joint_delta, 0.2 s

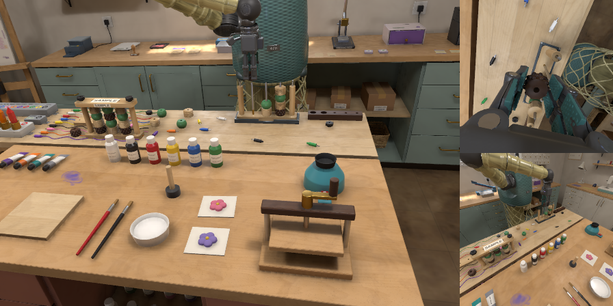R joints 128 42 62 126 -68 -75 -7, 568 -110 1050, 1 -1 -100, -99 16 -1, 39. Torso joints 612. Base. Camera 1854 -112 1467, -86 -7 -51, -4 100 -7

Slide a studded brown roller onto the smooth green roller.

R498461518503516515538490 B500500500
